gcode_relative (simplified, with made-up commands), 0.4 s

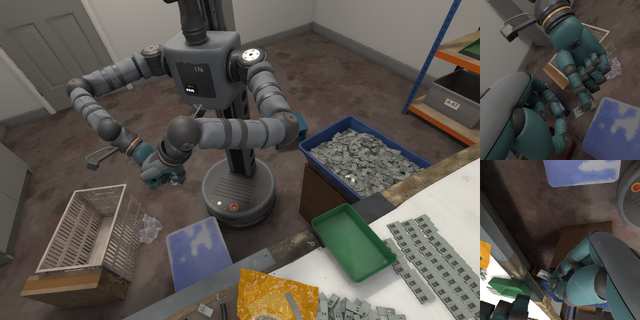R 430 71 122, 6 100 -6, -4 -5 -100, 0, tips 15 40 124, 16 54 126, 6 45 63, -10 43 56, -22 42 51. L 465 93 153, 1 0 -100, -11 99 0, 0, tips 18 -35 106, 19 -54 107, 7 -45 64, -10 -42 57, -22 -41 52. Camera 721 444 626, -59 -33 -74, -36 93 -12

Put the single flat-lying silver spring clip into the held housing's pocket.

T1 G91 G1 X0.0 Y0.0 Z0.0 A0.0 B0.0 C0.0 S0.3
T1 M100 (thumb) 1.3 0.2 0.0
T2 G91 G1 X-2.0 Y-2.9 Z-1.6
